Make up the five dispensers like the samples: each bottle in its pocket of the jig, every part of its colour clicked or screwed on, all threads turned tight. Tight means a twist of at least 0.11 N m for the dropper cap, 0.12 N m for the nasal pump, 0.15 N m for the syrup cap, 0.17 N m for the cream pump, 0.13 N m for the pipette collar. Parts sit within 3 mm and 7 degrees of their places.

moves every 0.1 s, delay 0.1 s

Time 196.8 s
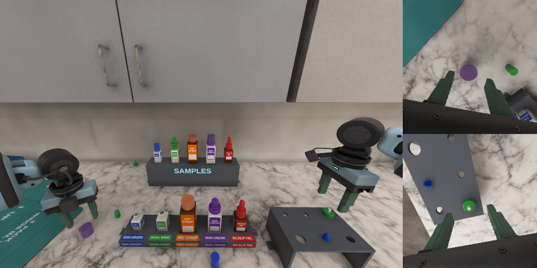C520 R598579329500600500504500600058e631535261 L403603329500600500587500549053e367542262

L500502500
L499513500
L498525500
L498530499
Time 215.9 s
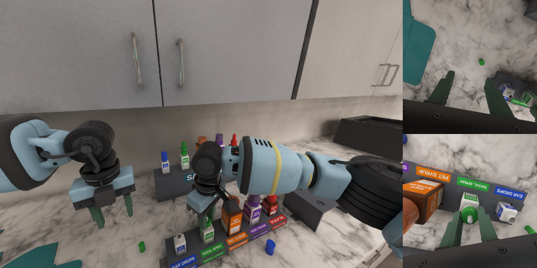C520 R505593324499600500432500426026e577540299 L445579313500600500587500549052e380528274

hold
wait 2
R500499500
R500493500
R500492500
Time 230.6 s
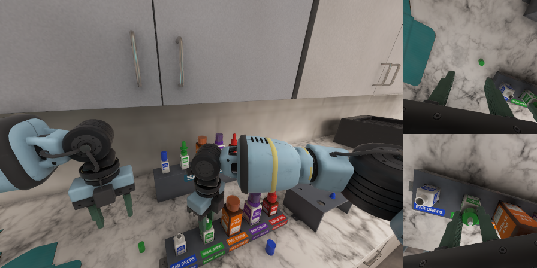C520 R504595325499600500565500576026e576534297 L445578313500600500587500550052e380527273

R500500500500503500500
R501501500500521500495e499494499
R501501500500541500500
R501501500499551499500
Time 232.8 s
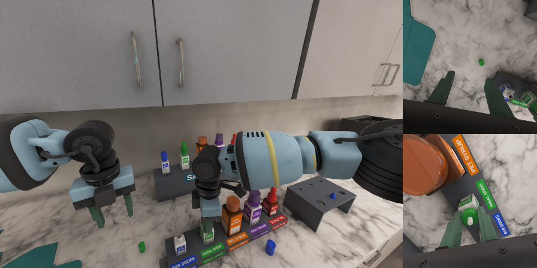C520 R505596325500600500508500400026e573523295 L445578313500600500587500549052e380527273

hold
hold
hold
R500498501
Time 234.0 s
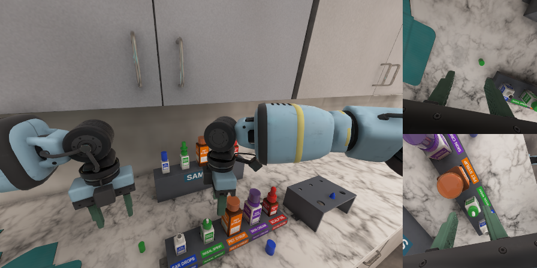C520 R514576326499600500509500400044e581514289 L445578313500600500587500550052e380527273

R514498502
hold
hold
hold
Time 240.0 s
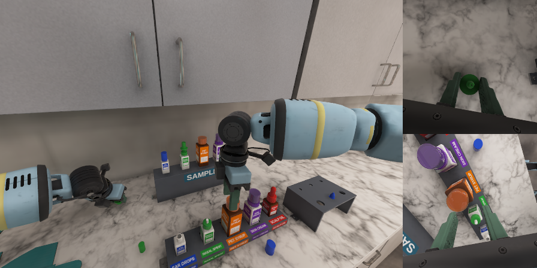C520 R521574327499600500511500401044e587514288 L414614358498587550600500504031e372546270

hold
hold
hold
L500500500500500500517
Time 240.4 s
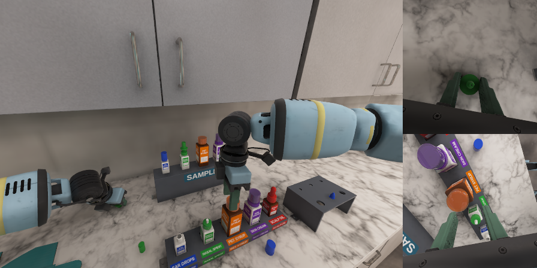C520 R521574327499600500511500401044e587514288 L414615358498587550600500503031e372547270

hold
hold
hold
L500495497
L500485492
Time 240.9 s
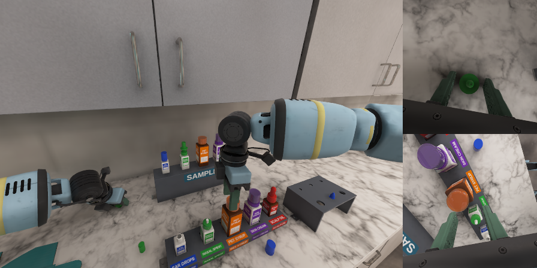C520 R521574327499600500511500401044e587514288 L414615358498587550600500503048e372547270

L500475486
L500470482
L500473485498498500500
L500482492495496499500
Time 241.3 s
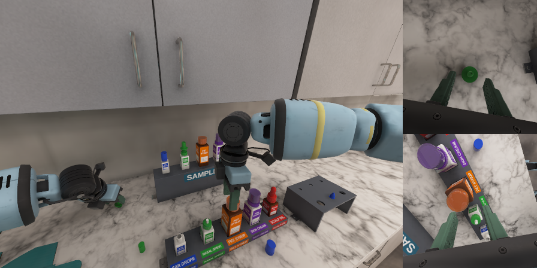C520 R521574327499600500511500401044e587514288 L414606352498586550600500503048e369544265

L500492499491492499500
L499498504487487498500
L499500507484484497500
L500501508483483496500e525493527
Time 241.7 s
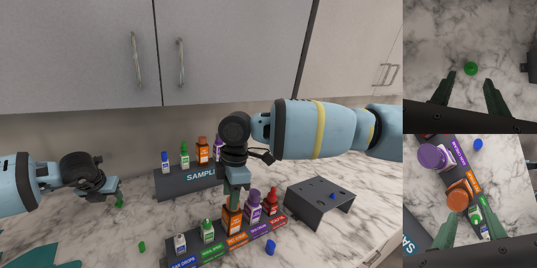C520 R521574327499600500511500401044e587514288 L414601351495592539599499515048e372541268

L501501507483483495500e526494526
L500500507483483494500
L501500507485484494500
L502501505488487494500
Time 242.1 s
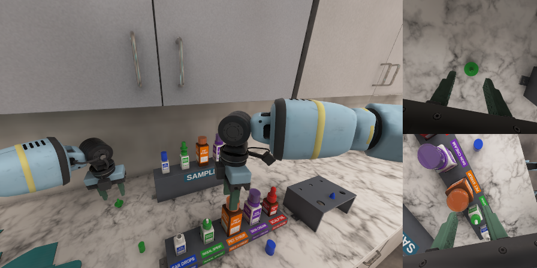C520 R521574327499600500511500401044e586514288 L413601355496599510590499543048e385539281

L501500504492491496500
hold
L500500500
hold
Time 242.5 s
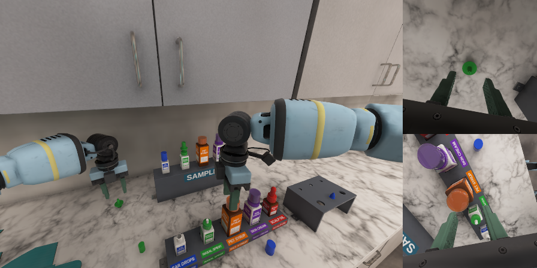C520 R521574327499600500511500401044e586514288 L414601356500600499585500552048e388540284

hold
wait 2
L499500500
hold
hold
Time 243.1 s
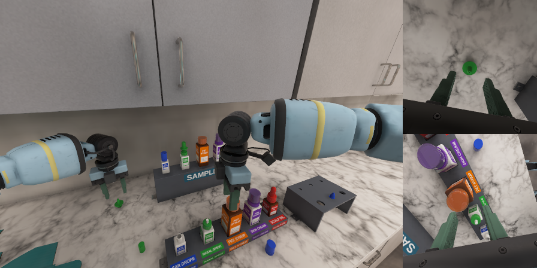C520 R521574327499600500511500401044e587514288 L414601356500600500585500552048e388540284

hold
hold
Le499508501
Le498515501
L499501500e498516501
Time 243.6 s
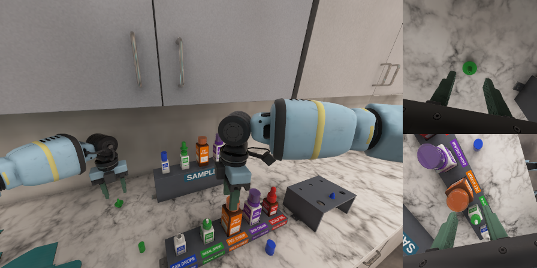C520 R521574327499600500511500401044e586514288 L414601356500600500585500552048e388541284

Le499515501
Le499515500
hold
hold
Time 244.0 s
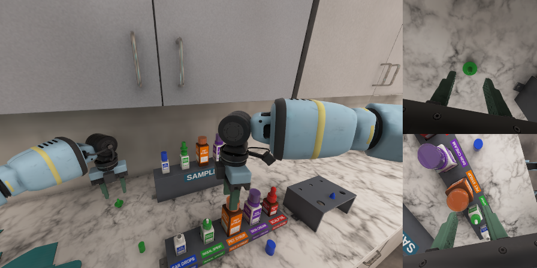C520 R521574327499600500511500401044e587514288 L414601356500600500585500552048e387548284

Le500504500
hold
hold
hold
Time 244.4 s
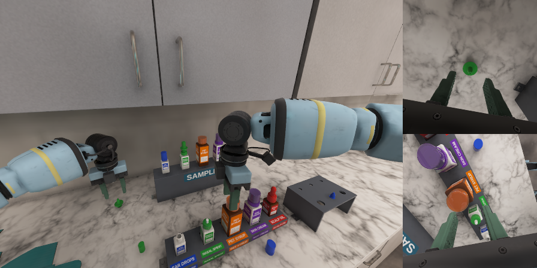C520 R521574327499600500511500401044e587514288 L414601356500600500585500552048e387549284

L500512501500500500481
L499523501
L499527501
L499521501
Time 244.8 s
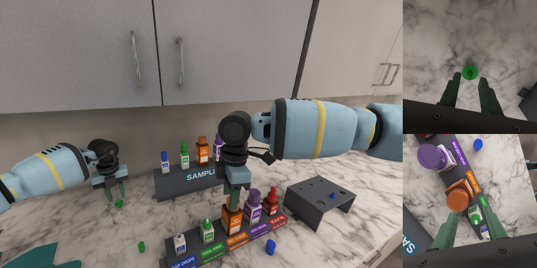C520 R521574327499600500511500401044e587514288 L413607356500600500585500552029e387551284

L500512500
hold
hold
L500500500500500500471
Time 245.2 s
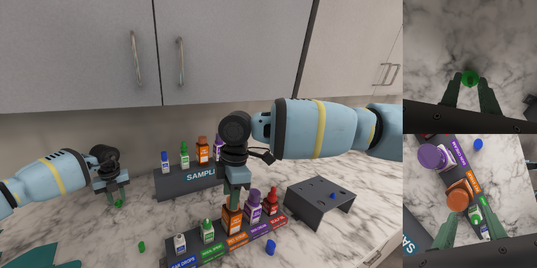C520 R521574327499600500511500401044e587514288 L413611356500600500585500552029e387554284

hold
hold
hold
R502500500500499500500 L501499500
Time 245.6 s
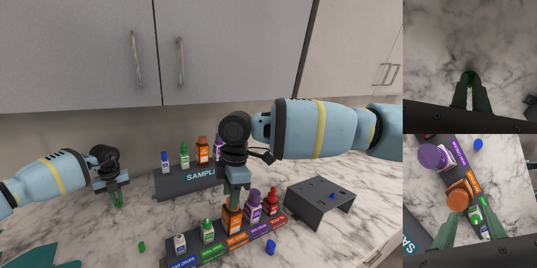C520 R521574327499600500511500401044e587514288 L413611356500600500585500552010e387554284

R511499503500498500500 L504490498
R523498505500496500500 L510480496
R537496508500495500500e524501491 L521475492
R546496510500493500500e529502488 L534476488
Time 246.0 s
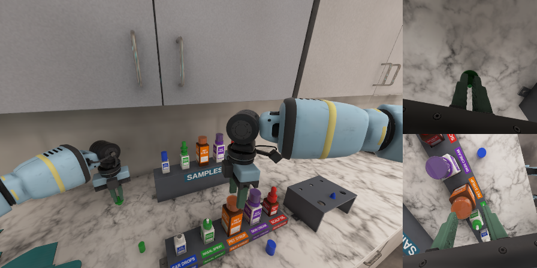C520 R528573328500600500515500401044e590515287 L416606355500600500585500552010e387552284

R549496511500492500500 L542478484
R550498511500492500500 L546480483
R550498511500492500500 L547482482
R551499511500492500500e526508486 L548483482
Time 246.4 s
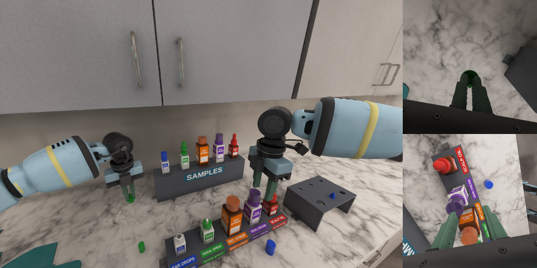C520 R549572332499600500526500403044e603517281 L435597349500600500585500552010e390548286

R551501511500492500500e523507486 L549484481
R551503512500492499500e521509487 L549485481
R550505512500493499500e518510489 L549487481
R549505512500493500500e517509488 L549487482
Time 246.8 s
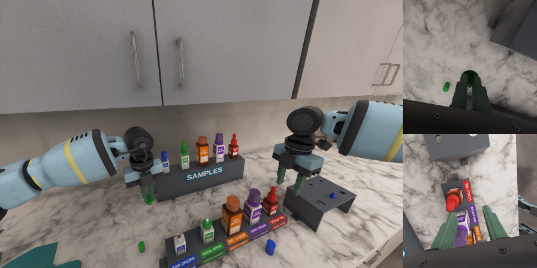C520 R571573337500600500537500407044e614522275 L456590341500600500585500552010e397545290

R550506511500492500500 L549488482
R550507511500492500500 L549487482
R549508511500492500500 L549489481e533490510
R549508512501492500500 L550490481e534489508
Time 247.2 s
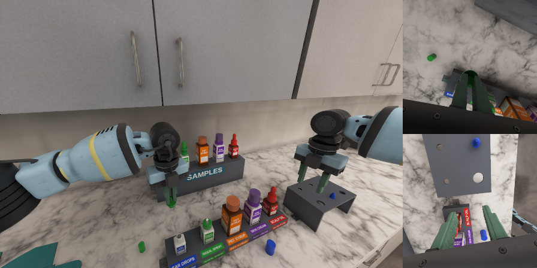C520 R593576341499600499547500412044e621526271 L477584333500600500585500552010e409542295

R548508511501492499500 L549491481
R545509510500493499500 L547491482
R537507509500495500500 L538494486
R526505506500496500500 L526496490
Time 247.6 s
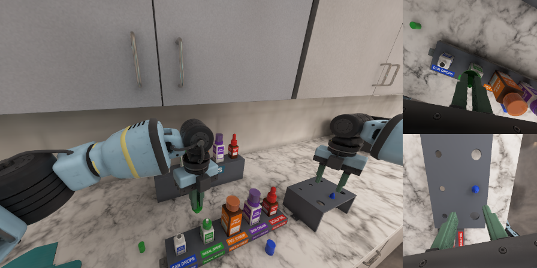C520 R613580346499600499557500418044e623530270 L498580325500600500585500552010e425538298

R512503503 L513498495
R503501501
hold
hold
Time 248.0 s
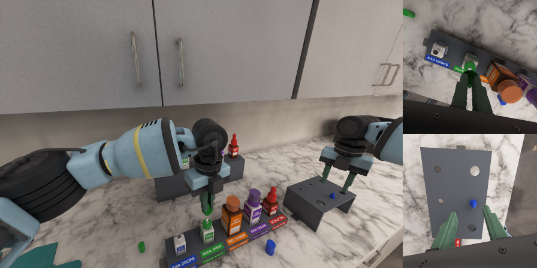C520 R618581347499600499559500419044e623532271 L503580323500600500585500552010e431537299

L500509500
L501517500
L501518500
L500514500
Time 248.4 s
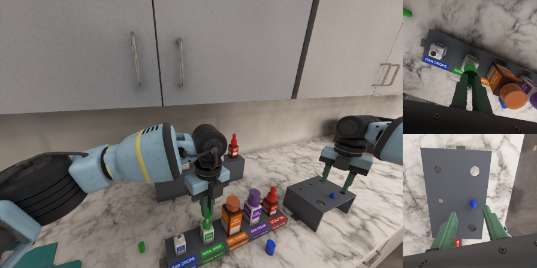C520 R618581347500600499559500419044e623532271 L503584323500600500585500552010e431539299

L500511500
L500510500
L500508500
hold
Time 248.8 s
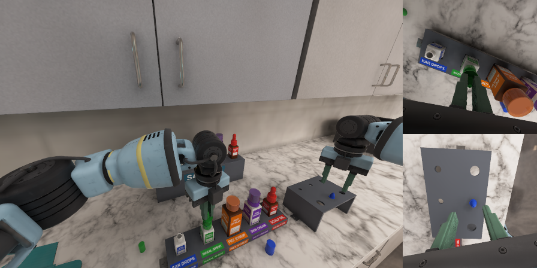C520 R618581347500600500559500419044e623532271 L503588323500600500585500552010e431541300

L500506500499500500500
hold
L500507500
L500509500
L500512500
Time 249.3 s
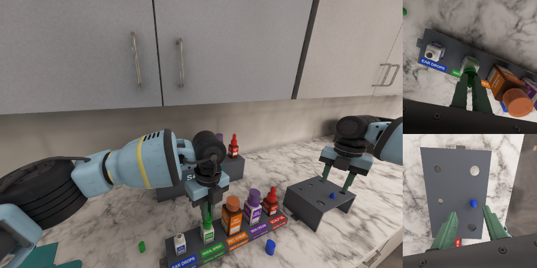C520 R618581347500600500559500419044e623532271 L503588323500600500585500552010e431542300

L500514501
L500515501
L500515500
L500515500
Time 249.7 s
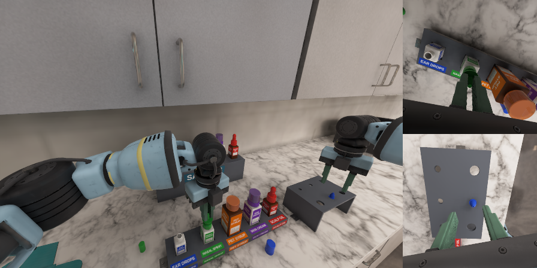C520 R618581347500600500559500419044e623532271 L503589324501600500585499552010e431542300

L500516501
L500515501
L500511500
L500506500
L500501500
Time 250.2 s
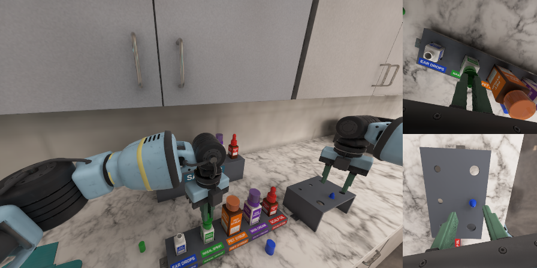C520 R618581347500600500559500419044e623532271 L503589323501600500585499552010e430542300

L500497500
L500495500
L500494500
hold
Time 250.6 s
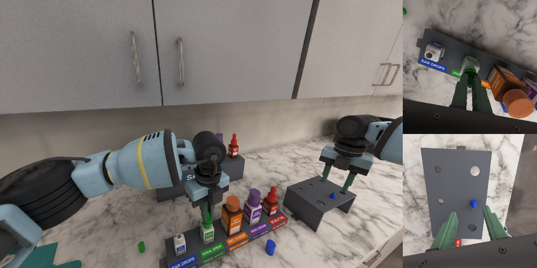C520 R618581347500600500559500419044e623532271 L503588323500600500585500552010e431542299

hold
hold
L500504500
L500507500
L500506500
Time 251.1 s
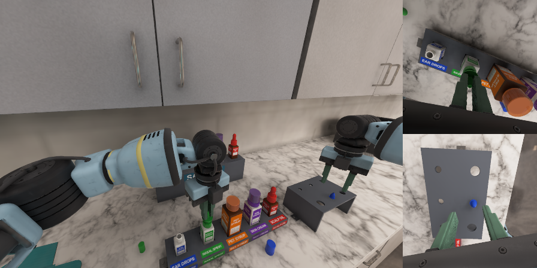C520 R618581347500600500559500419044e623532271 L503588323500600500585500552010e431542299

hold
hold
hold
L500501500500500500526
hold
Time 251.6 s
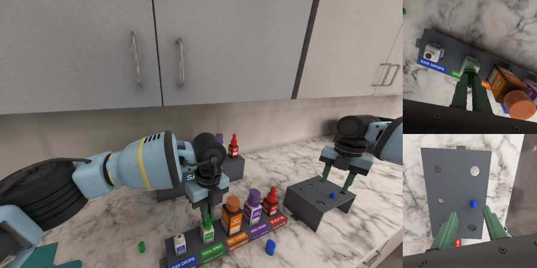C520 R618581347500600500559500419044e623532271 L503589323500600500585500552010e431542300

hold
hold
L499498500
L499488500
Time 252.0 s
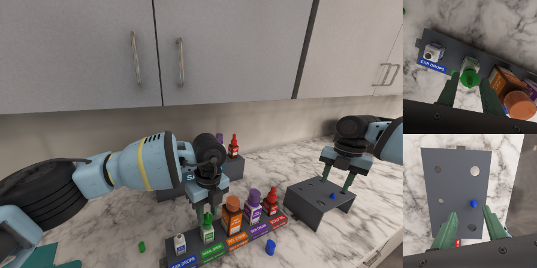C520 R618581347500600500559500419044e623532271 L503589323500600500585500552036e431542300

L498478500
L492477499500499500500
L482482499500497500500
L468489498500495500500
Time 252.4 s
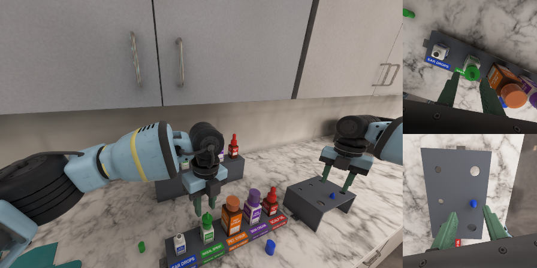C520 R618581347500600500559500419044e623532271 L500581323500600500585500553036e429539299

L456494497500494500500
L449499497500494500500e453499489
Re499495498 L446502496500493500500
L446505496499493500500
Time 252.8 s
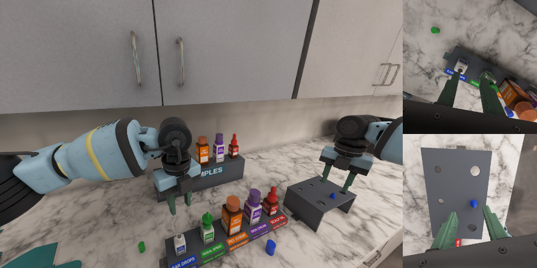C520 R618581346500600499559500419044e623532271 L481579322500600500580499561036e413537296

L446506496499493500500
L447508496500493501500
L447508496500493501500
L447510496499493500500
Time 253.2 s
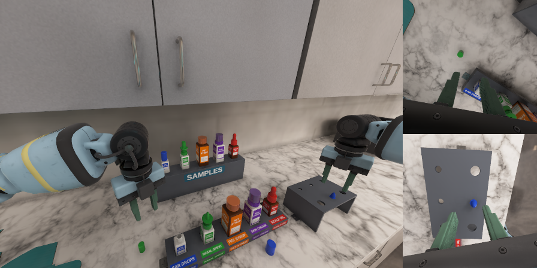C520 R618580347500600500559500419044e623530270 L458582319500600500573500569036e393540287

L447511496500493500500e463506470
L448512497500494500500
L452512497500494500500
L461511497499495501500
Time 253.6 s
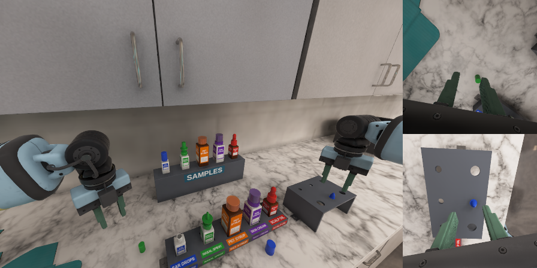C520 R618581347500600500559500419044e623530271 L436587318501600500566499575036e376544274

L472507498500496501500
L486504499
hold
L500500500
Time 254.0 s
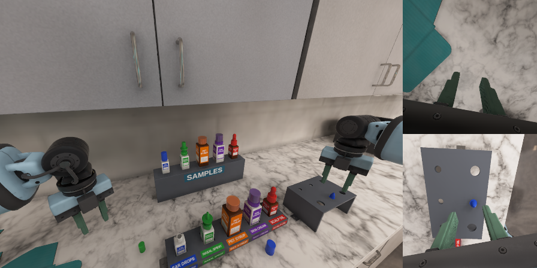C520 R618581347500600500559500419044e623531271 L426589317500600500562500578036e369547266

hold
R500502500500500500487
R501511497
R503521495
R503525496
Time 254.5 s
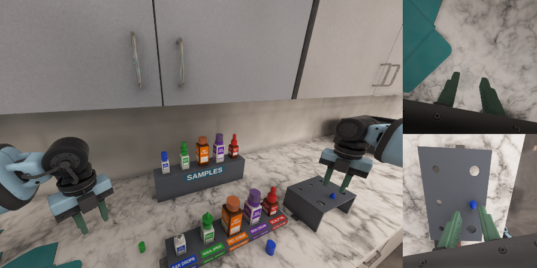C520 R619584346500600500559500419031e624531270 L426590317500600500562500578036e370547266

R501522498
R500513499
hold
hold
